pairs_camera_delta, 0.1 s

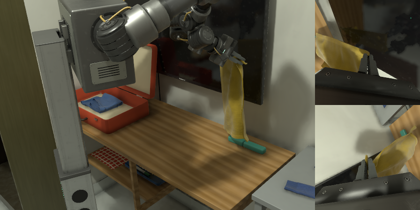R 326 -174 1463, 80 34 49, -48 85 20, 7. L 259 -248 1625, 83 29 47, 43 -87 -23, 4. Base. Camera 1727, -7 -89 -44

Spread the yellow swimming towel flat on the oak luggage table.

R: position x=-1 y=+0 z=+0 rotation rx=+0.0 ry=+0.0 rz=-0.1 grip=+1 | L: position x=-1 y=-1 z=+0 rotation rx=+0.0 ry=+0.0 rz=-0.2 grip=-4 | base forward=+0 left=+0 turn_left=+6.6
